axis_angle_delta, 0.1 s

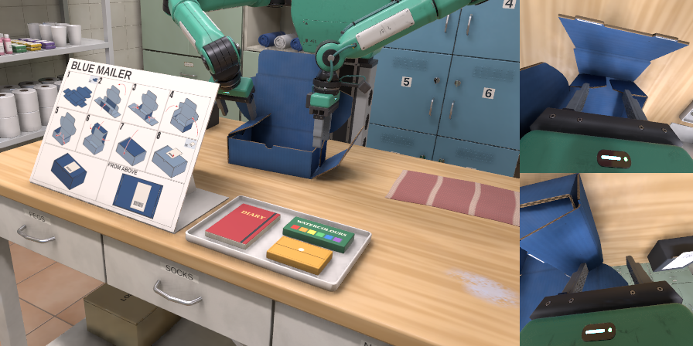R 568 -134 113, -58 -3 -81, 4 -100 0, 74. L 576 105 83, 3 0 -100, 100 3 3, 64. Base. Camera 1708 419 468, -85 -36 -39, -41 91 4

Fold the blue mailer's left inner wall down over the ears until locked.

right position: 0.1 1.1 -2.0; rotation: 0.15 0.99 0.01 0.1; gripper: 6.6
left position: -0.3 0.1 -1.2; rotation: 0.68 0.73 0.10 0.1; gripper: 7.1
base: 0.0 0.0 0.0
